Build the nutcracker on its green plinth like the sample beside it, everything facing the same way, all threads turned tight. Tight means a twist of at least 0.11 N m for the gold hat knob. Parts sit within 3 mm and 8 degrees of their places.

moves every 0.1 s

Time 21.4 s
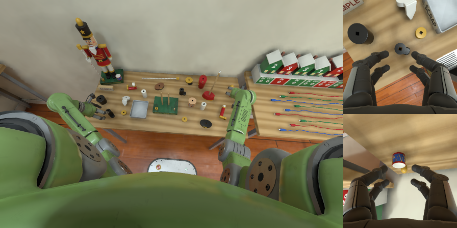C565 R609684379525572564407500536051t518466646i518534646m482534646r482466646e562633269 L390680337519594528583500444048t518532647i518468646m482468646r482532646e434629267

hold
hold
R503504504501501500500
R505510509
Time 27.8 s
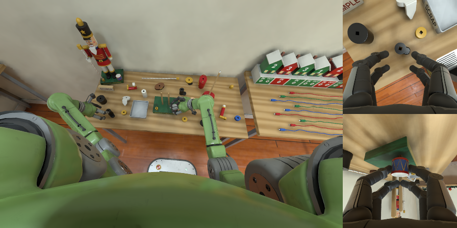C565 R503682351438571533454501411030t518478646i518524646m482508642r482492642e550636253 L391680338519594528583500444048t518532647i518468646m482468646r482532646e435629268

R501496498505510498500
R501497499502521499500t500511497i500482494
R500499498500529500500
R500499498501532500500
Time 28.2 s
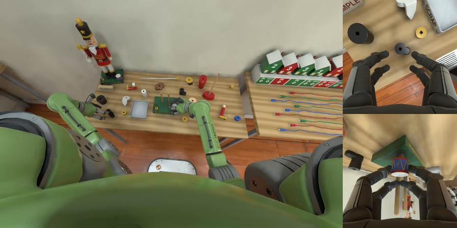C565 R504681351451571550433506426030t518477646i518524646m482508642r482492642e551636244 L391680338519594528583500444048t518532647i518468646m482468646r482532646e435629267

R500499498501532500500
R501499499501531500500
R501499500501526500500
R501499500501520501500
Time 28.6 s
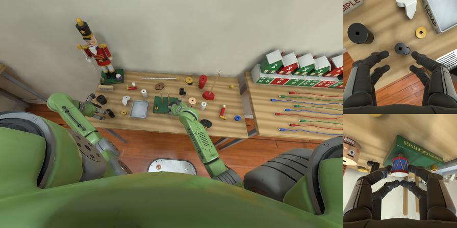C565 R504681352476570567408506461030t518477646i518524646m482508642r482492642e552636240 L391680338519594528583500444048t518532647i518468646m482468646r482532646e435629268

R501501500500511501500
R501502499500504500500
R501502499
R501503499
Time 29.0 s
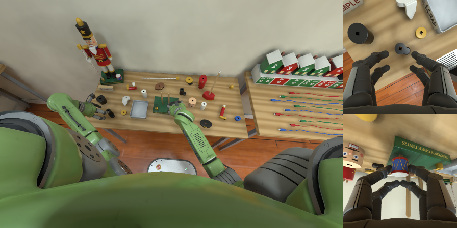C565 R504682352483570569405506470030t518477647i518524646m482508642r482492642e552636241 L391680338519594528583500444048t518532647i518468646m482468646r482532646e435629267

R501503500
R501504499
hold
hold
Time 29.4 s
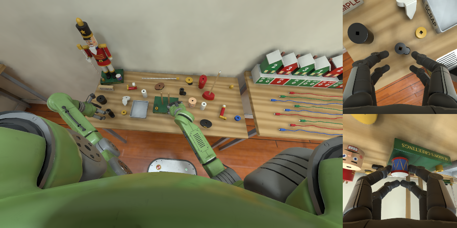C565 R504683352483570569405506470030t518477647i518524646m482508642r482492642e552636241 L391680338519594528583500444048t518532647i518468646m482468646r482532646e435629268

hold
hold
R501502499
R501505500499499501500
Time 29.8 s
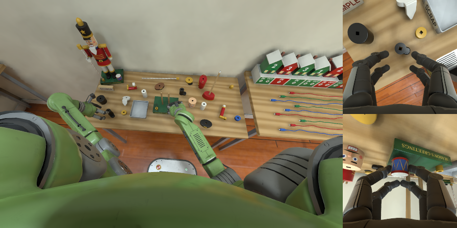C565 R504683352483570569405506470030t518477647i518524646m482508642r482492642e552636241 L391680338519594528583500444048t518532647i518468646m482468646r482532646e435629268

R501506500498499501500
R501505499
R501503499
hold
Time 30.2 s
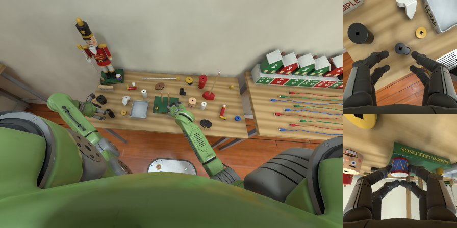C565 R504686352481571568405505469030t518477647i518524646m482508642r482492642e552636241 L391680338519594528583500444048t518532647i518468646m482468646r482532646e435629267

hold
Rt500506498i500491498 L502506501
R501499499t501500500i500499500 L504514503
Rt500499500i500501500m500501500r500499500 L505519504
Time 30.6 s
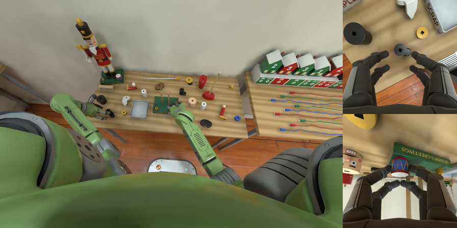C565 R504685352481571567405505469032t519476647i518525647m482508642r482492642e552636241 L391684339519594528583500444048t518532647i518468646m482468646r482532646e435629268

Rt500498500i500501500m500502500r500498500 L505520504t500497499i500502500m500502500r500498500
Ri500502499m500503500r500497500 L504517503t500491500i500508500m500508500r500492500
Rt500497500i500502500m500504501r500496501 L503512502t500488500i500512500m500512500r500488500
Rt500494500i500507500m500515503r500485503 L502506501500501500500t500489500i500511500m500511500r500489500
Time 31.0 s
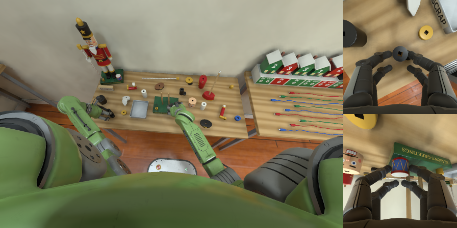C565 R505686352481571567405505469037t519473647i518527646m482511642r482489642e552636241 L393691340519594528583500444031t518523647i518476646m482477646r482523646e435631268

R501497498t500499500i500503501m500513504r500487504 Lt500497499i500505499m500505499r500495499
R505490492499500500500t500495500i500507500m500516503r500484503 Lt500494497i500510496m500508497r500492497
R512481487t500497500i500503500m500511502r500489502 Lt500490496i500516494m500512495r500488495
R528474493497502501500i500501500m500508501r500492501 Lt500489496m500511496r500489496
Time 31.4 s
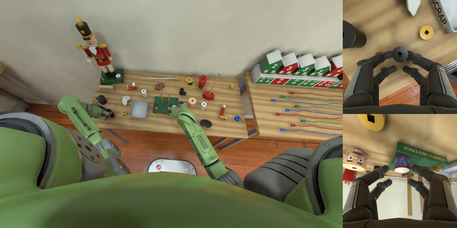C565 R508680348482572567405504469049t519468647i518533647m482529646r482472646e553635238 L393691340520594528582499443028t518522646i518478646m482488643r482512643e435631268

R545471503494505501500m500505501r500495501 Lt500488496i500516495m500509497r500491497
R556471514492507500500 L501499499t500487496
R560475521492507500500 L501497500m500502500r500498500
R562477523491508500500 L503487500i500517495
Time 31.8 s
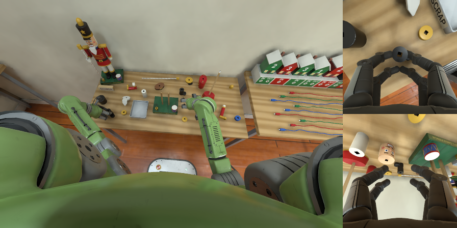C565 R531670355486579560403500477048t519468647i518532647m482532647r482468647e551632241 L393690341519594528582500443027t518521646i518478646m482493642r482507642e435631268

R564478521491508500500 L508476501500502500500
R566481515491509499500 L523467504500506500500
R568486508491509499500 L539464507500510501500
R569491499491509499500 L551465510500512501500
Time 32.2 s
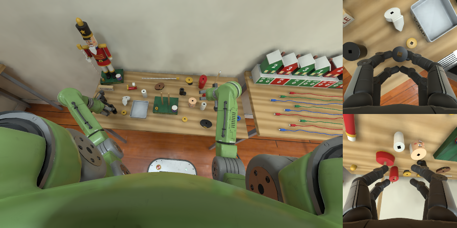C565 R558663360493586550401498489048t519468647i518532647m482532647r482468647e552629253 L404677343521594526577501436027t518521646i518477646m482493642r482507642e438628267

R568495492491509499500 L558467512499514500500
R565498488492508498500 L560469513499516500500
R559499488493507498500 L560470513499517500500
R546500489495505498500 L560471513499517499500
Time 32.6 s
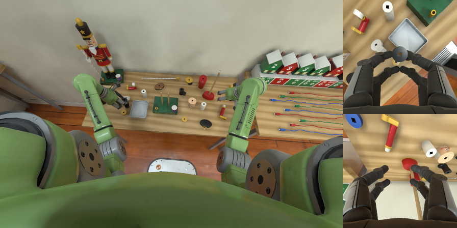C565 R584663356499591541400499500048t519468647i518532647m482532647r482468647e557626260 L428665348524595519560501420027t518521646i518478646m482493642r482507642e443624268

R533500492497504499500 L560471513499517498500e508489513
R517500495 L559471512500517498500
L559471513500517498500
L560470513500516498500
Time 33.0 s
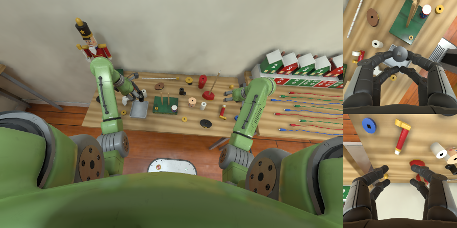C565 R590663354500592539400499502048t519468647i518532647m482532647r482468647e559625262 L453653354529595512540500408027t518521646i518478646m482493642r482507642e447619273

L560471512500515498500
L557474512501514498500
L552480511501512498500
Re500499501 L538494507500508498500e510498515
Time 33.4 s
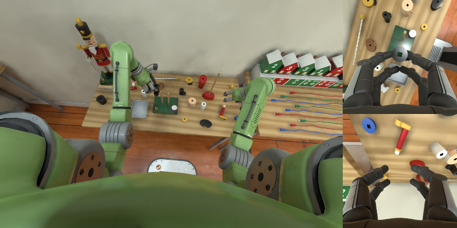C565 R590663354501592539400500502048t519468647i518532647m482532647r482468647e559625261 L476644359532594507522500402027t518521646i518478646m482493642r482507642e452611281

L523506504500505499500
L509508501
hold
L499500499501500499500
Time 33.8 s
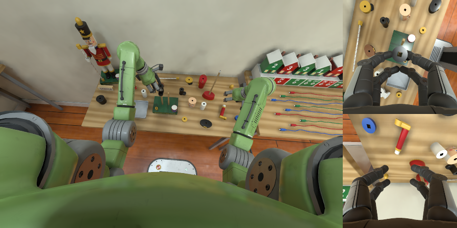C565 R590662354501592539400500502048t519468647i518532647m482532647r482468647e559624261 L480646360533594506519499402027t518521646i518478646m482493642r482507642e454612283

hold
hold
L500499499
hold
hold
R499499499
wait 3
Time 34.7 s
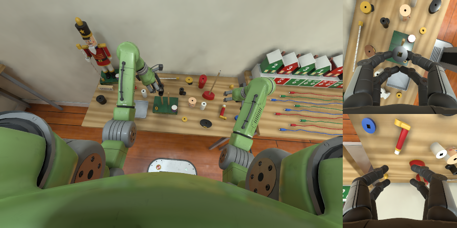C565 R590662354501592539400500502048t519468647i518532647m482532647r482468647e559624261 L480646360534594506519500402027t518521646i518478646m482493642r482507642e454613283

L498502499500501501500
L498505499
L498506499t500489497i500518494
L499504499500501500500
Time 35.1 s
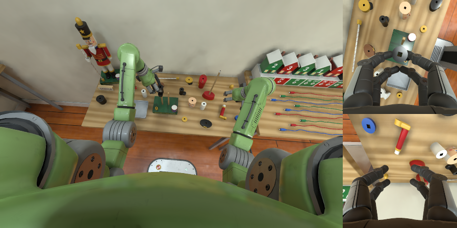C565 R590662354501592539400500502048t519468647i518532647m482532647r482468647e559624261 L479648360533594506518500402028t518521646i518478646m482493642r482507642e454614283

L499503499
L500503499500500500500
L500504499
L500506499
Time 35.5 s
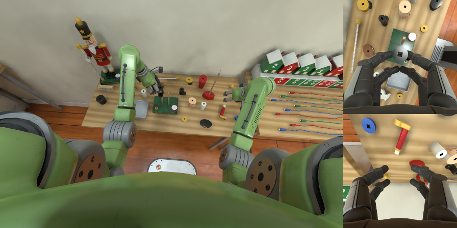C565 R590662354501592539400500502048t519468647i518532647m482532647r482468647e559624261 L479650360533594506518500402028t518522647i518478646m482493642r482507642e454614283

L499508499
L499510499
L499514499
L500519499
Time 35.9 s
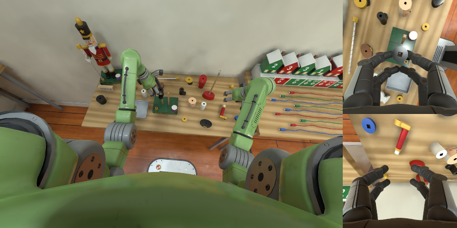C565 R590662354501592539400500502048t519468647i518532647m482532647r482468647e559624261 L479655360533594506518500402027t518522647i518478646m482493642r482507642e454617282

L500526499
L500532499
L499535499
L499535499
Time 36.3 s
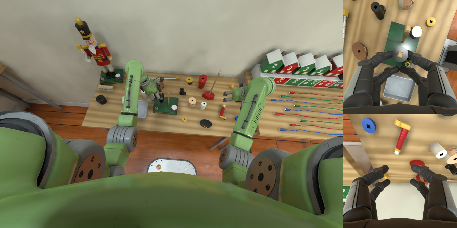C565 R590662354501592539400500502048t519468647i518532647m482532647r482468647e559624261 L479669360533594505518499402028t518522647i518478646m482493642r482507642e454622281

L499535499
L500533499
L499525499
L499516499
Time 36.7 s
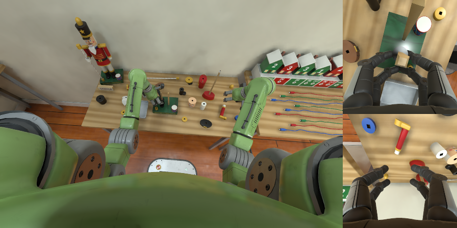C565 R590662354501592539400500502048t519468647i518532647m482532647r482468647e559624261 L479681360533594505518499402028t518522647i518478646m482493642r482507642e454626279

L500508499
L500504499
L500502499
L500502499
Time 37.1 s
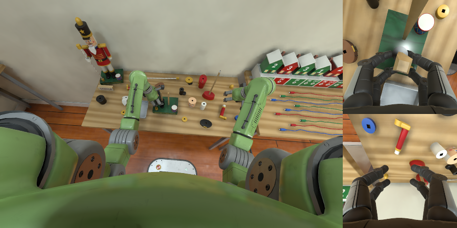C565 R590662354501592539400500502048t519468647i518532647m482532647r482468647e559624261 L479683360533594506518500402027t518522647i518478646m482493642r482507642e454627279

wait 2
Lt500491497i500513496
L499500499t500497499i500504499
Lt500501500i500499500m500499500r500501500
Lt500501500i500499500m500498500r500502500
Lt500502500i500498500m500497500r500503500
L500499499t500502500i500498500m500497500r500503500
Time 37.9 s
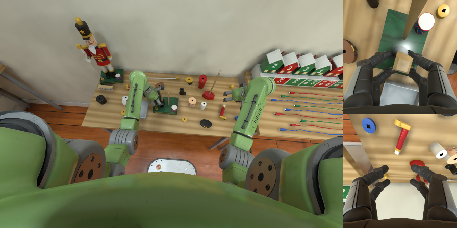C565 R590662354501592539400500502048t519468647i518532647m482532647r482468647e559624261 L479683360533594506518500402032t519524647i518476646m482491642r482509642e454627279

Lt500505500i500495500m500491502r500509502
L499498499t500505500i500494500m500486503r500515503
L492492498i500497500m500485504r500515504
L482485496500500501500t500500499i500501500
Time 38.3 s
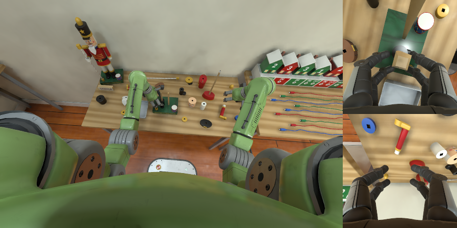C565 R590662354501592539400500502048t519468647i518532647m482532647r482468647e559624261 L478682359533594506518500402042t519529647i518471646m482478645r482522645e453627279

L469481492500500504500t500505500i500496500m500489502r500511502
Re500499501 L459481487499501507500t500506500i500494500m500491501r500509501e493498494
L451486482498502511500m500493500
L445493479498502515500i500497500m500496500
